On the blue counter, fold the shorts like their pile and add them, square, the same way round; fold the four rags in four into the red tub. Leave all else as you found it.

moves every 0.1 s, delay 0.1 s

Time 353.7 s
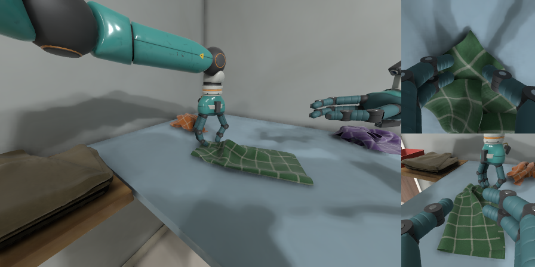C522 R570517324403517518518500598035t500473645i512525647m488525647e625503239 L509549355500600499592500539033t500526645i512475647m488475646e450481310 E510522

L500504500
L500504500
L500504500
L500504500
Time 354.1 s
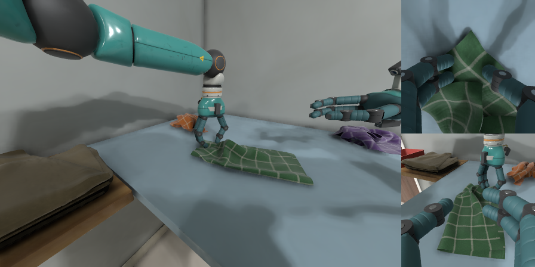C522 R570517324403517518518500598035t500473645i512525647m488525647e625503239 L509550355500600499592500539033t500526645i512475646m488475646e450482310 E510522

L500505500
hold
Li500499501
Lt500501501
hold
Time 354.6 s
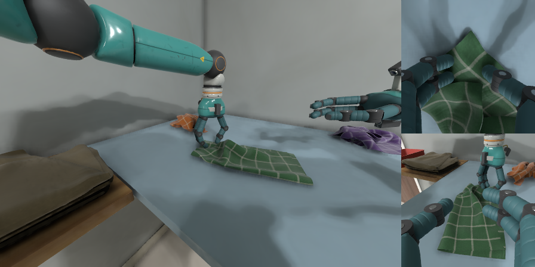C522 R570517324403517518518500598035t500473645i512525647m488525647e625504239 L509550355500600500592500539033t500525645i512475646m488475646e451482310 E510522

Lm500500501
L500504500t500495500i500504500m500504500
hold
Lt500495500i500504500m500505500
Lt500495500i500504500m500505500
Lt500495500i500504500
Lt500495500m500504500
